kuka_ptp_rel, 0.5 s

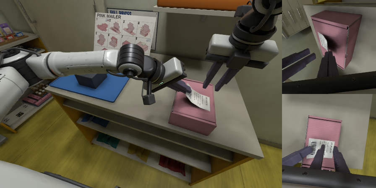R joints 103 32 -83 96 -89 98 69, 508 -133 957, 22 -2 -97, -9 -100 0, 28. L joints 84 36 -82 116 -118 48 97, 499 -57 925, 44 -67 -60, 6 69 -72, 0. Torso joints 247. Base. Head 16 45. Camera 148 22 1218, 68 20 -71, 28 -96 0

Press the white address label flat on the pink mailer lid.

R: PTP_REL {A1 -6.17, A2 -0.55, A3 -3.44, A4 2.81, A5 -5.86, A6 -5.80, A7 3.14}
L: PTP_REL {A1 -3.13, A2 1.35, A3 -1.01, A4 0.34, A5 -2.87, A6 -1.87, A7 -0.71}
L: GRIP(0.0)
